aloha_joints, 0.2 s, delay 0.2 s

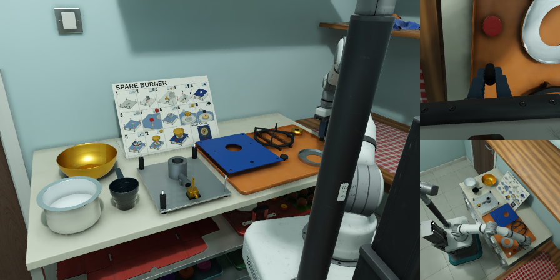R joints 27 48 73 0 59 -54, 647 -293 61, -1 0 -100, -47 88 1, 16. Torso joints 435. Base. Camera -451 436 585, 89 -18 -42, -19 -98 3
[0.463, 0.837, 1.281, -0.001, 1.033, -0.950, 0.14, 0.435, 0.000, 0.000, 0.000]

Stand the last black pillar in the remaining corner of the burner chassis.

[0.430, 0.681, 1.346, -0.001, 1.123, -0.918, 0.10, 0.435, 0.000, 0.000, 0.000]
